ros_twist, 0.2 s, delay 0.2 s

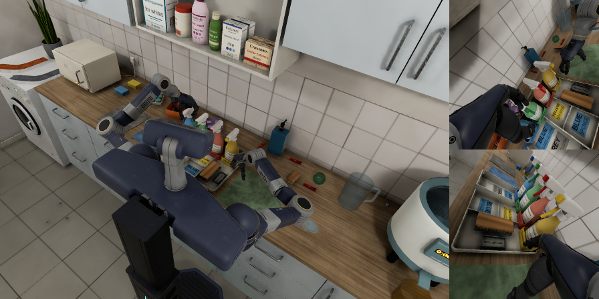R 532 49 97, 2 0 -100, 52 86 1, 96, tips 15 -12 123, 24 103 125, 6 106 125, -10 40 66, -21 39 59. L 504 361 313, 1 0 -100, -86 50 -1, 38, tips 15 -20 125, 24 -73 126, 7 -73 125, -10 -40 66, -21 -39 59. Base. Camera -352 -398 1197, 61 38 -70, 58 -81 7

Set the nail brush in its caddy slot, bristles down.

right_twist: {linear: {x: 0.134, y: -0.172, z: 0.000}, angular: {x: 0.01, y: 0.01, z: -0.89}}
right_gripper: {position: 0.096}
right_thumb: {thumb_x: 0.000, thumb_y: 0.000, thumb_z: 0.000}
right_index: {index_x: 0.000, index_y: 0.000, index_z: 0.000}
right_middle: {middle_x: 0.000, middle_y: 0.000, middle_z: 0.000}
right_ring: {ring_x: 0.000, ring_y: 0.000, ring_z: 0.000}
right_little: {little_x: 0.000, little_y: 0.000, little_z: 0.000}
left_twist: {linear: {x: 0.000, y: 0.000, z: 0.000}, angular: {x: 0.00, y: 0.00, z: 0.00}}
left_gripper: {position: 0.038}
left_thumb: {thumb_x: 0.000, thumb_y: 0.000, thumb_z: 0.000}
left_index: {index_x: 0.000, index_y: 0.000, index_z: 0.000}
left_middle: {middle_x: 0.000, middle_y: 0.000, middle_z: 0.000}
left_ring: {ring_x: 0.000, ring_y: 0.000, ring_z: 0.000}
left_little: {little_x: 0.000, little_y: 0.000, little_z: 0.000}
cmd_vel: {linear: {x: 0.000, y: 0.000}, angular: {z: 0.00}}
